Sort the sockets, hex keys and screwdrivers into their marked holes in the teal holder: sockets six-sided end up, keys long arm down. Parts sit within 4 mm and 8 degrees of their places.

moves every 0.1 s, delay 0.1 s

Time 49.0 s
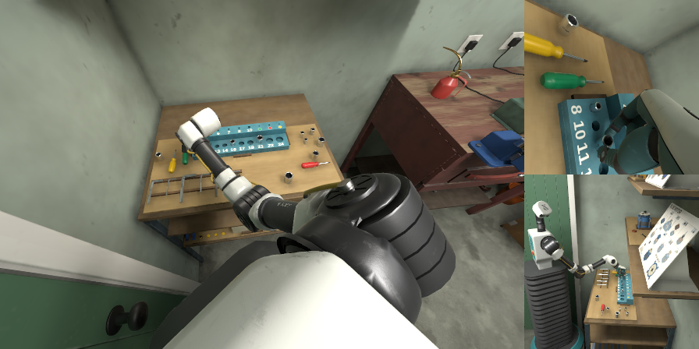C556 R441652386512598516418500558005t515532625i516559626m507545563r490543556l478542551e499619302 E457555

R504502504486500510500
R503502503491500507500
R502503500
R500502498
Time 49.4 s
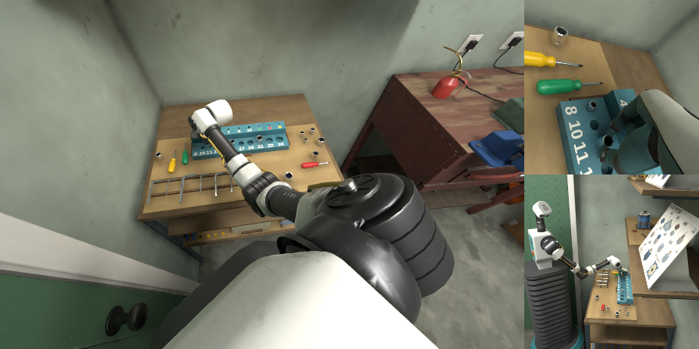C556 R442653388501600501418500558005t515532625i516559626m507545563r490543556l478542551e502617307 E457555

hold
hold
hold
Rt501505499i501496499
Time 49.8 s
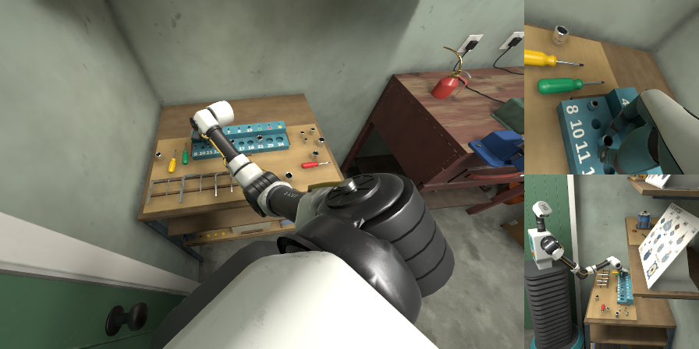C556 R442654388500600501418500558005t515532625i516559626m507545563r490543556l478542551e503617307 E457555

Rt500501500i500499500
Rt500498500i500502500
Rt500496500i499504500
Rt500491499i499510499m500500502r500499502l500499501
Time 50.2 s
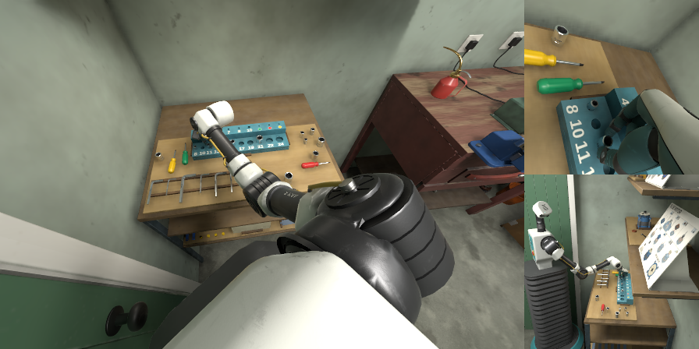C556 R442654388500600501418500558007t515531625i516560626m507545563r490543556l478542551e503617307 E457555

Rt500494499m500497504r500500504l500500503
Rt500497500i500505500m500499507r500499504l500499504
Rm500500506
R500494499m500501505r500497504l501498504
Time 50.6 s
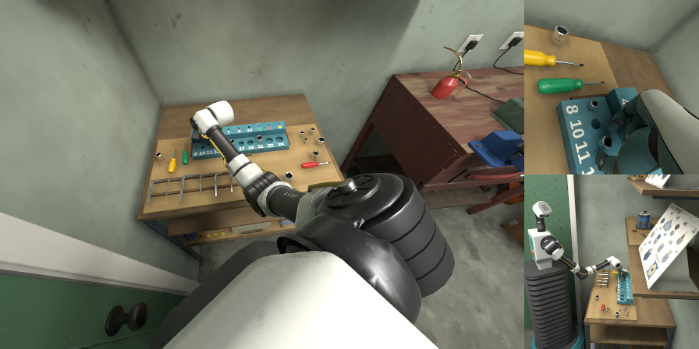C556 R442654388500600501418500558018t515524624i515569625m507543567r490542560l478541554e503617307 E457555

R500486499t500501500m500500505r500498504
R506480496500503500500m500500502r500499504l501499503
R515480491500507500500m499500502
R526483486500512500500r500500502
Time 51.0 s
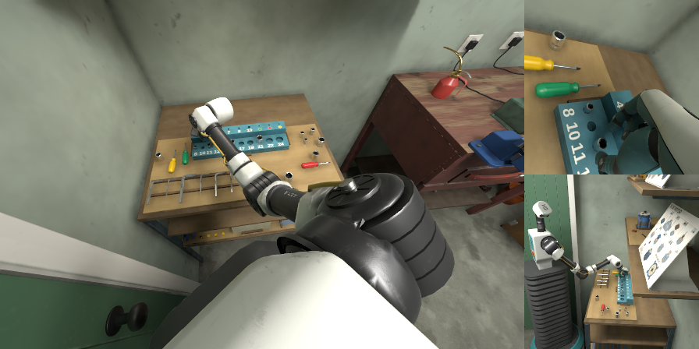C556 R443650387500600501419499559017t515524625i515569626m507543573r490540564l478539558e503617307 E457555

R536485482500516500500m500500501l500500501
R540488479500518499500
R541491479500518499500
R542493479499519500500
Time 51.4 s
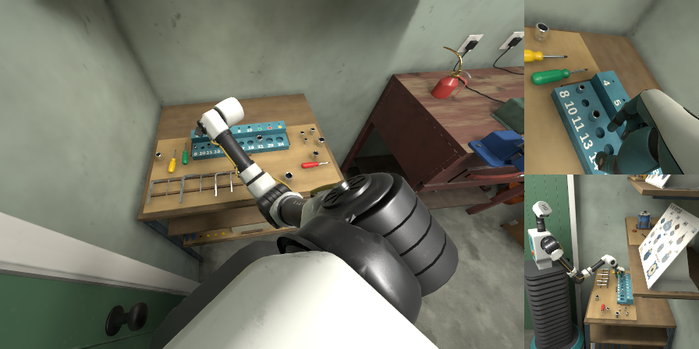C556 R457644381500600501434499575017t515525625i515569626m506543574r490540566l478539560e513624301 E457555

R543494479499519500500
R542495478499519500500
R543495478500520499500
R542496479500519499500
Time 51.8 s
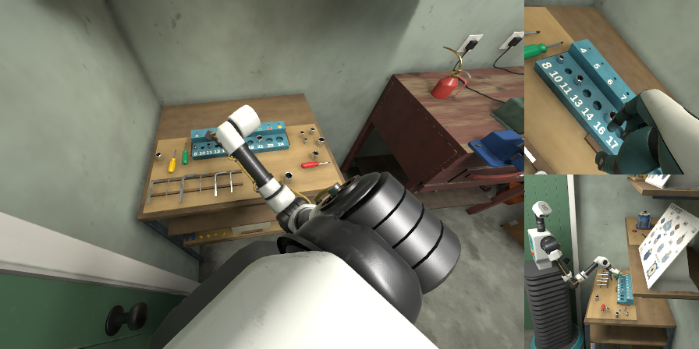C556 R475642372500600500457499590017t515525625i515569626m506543574r490540566l478539560e528630293 E457555

R542497479499519500500
R542498479499519500500
R541498479499519499500
R541499479500519499500
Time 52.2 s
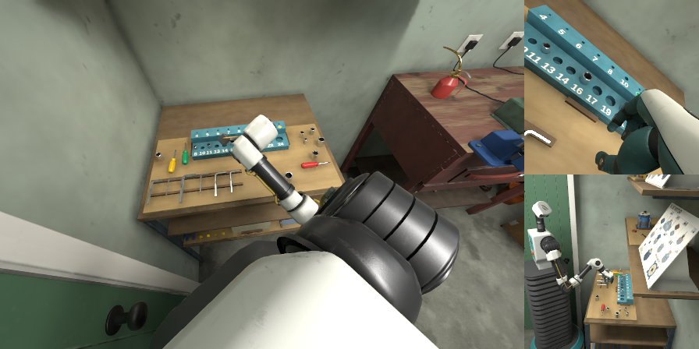C556 R493641364500600500484500599017t515525625i515569626m506543574r490540566l478539560e544631288 E457555

R541500479500519499500
R542501479499519500500
R541503479499519500500
R538505481499518500500
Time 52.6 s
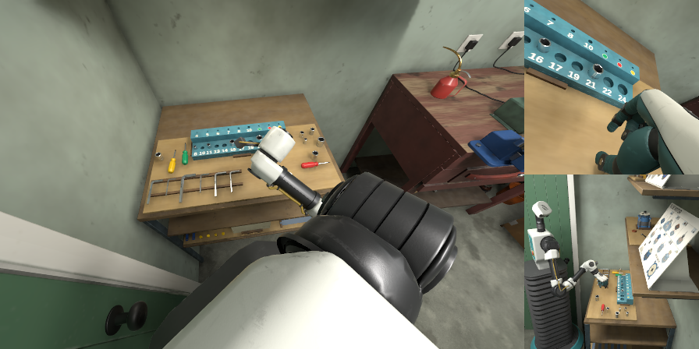C556 R511641356500600500512500599017t515525625i515569626m506543574r490540566l478539560e565626285 E457555

R532508483500516500500
R521511488500511499500
R509513494
R501510498499502500500
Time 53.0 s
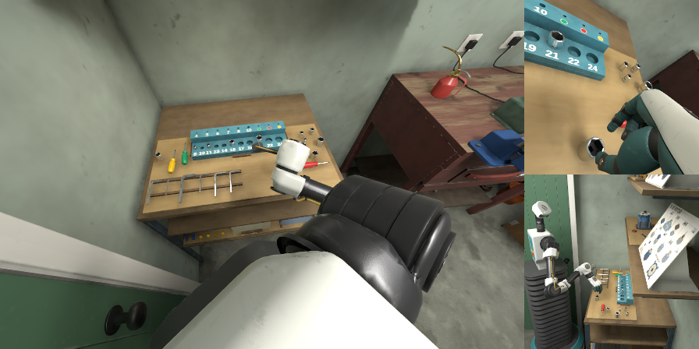C556 R525645349500600500534500594017t515525625i515569626m506543574r490540566l478539560e584613283 E457555

hold
R498501500
hold
hold
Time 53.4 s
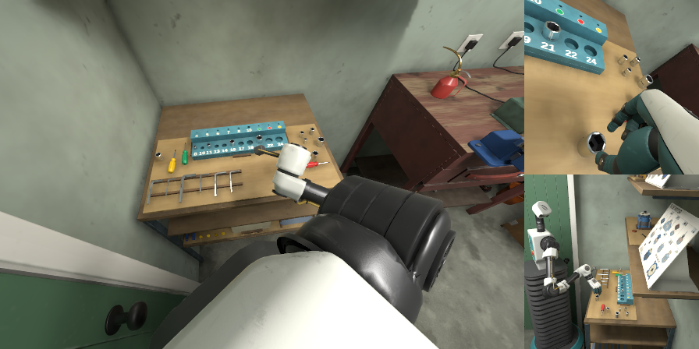C556 R526648349500600499535501594017t515525625i515569626m506543574r490540566l478539560e585613283 E457555

hold
hold
R496499501
R495499501
hold
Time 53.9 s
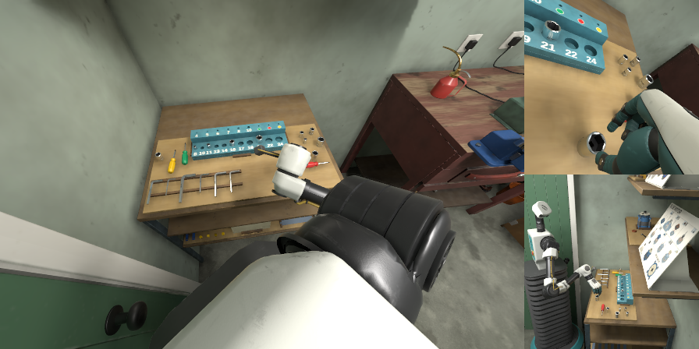C556 R526648349500600499535501594017t515525625i515569626m506543574r490540566l478539560e584614282 E457555

hold
hold
Rt500493500i500506500
hold
hold
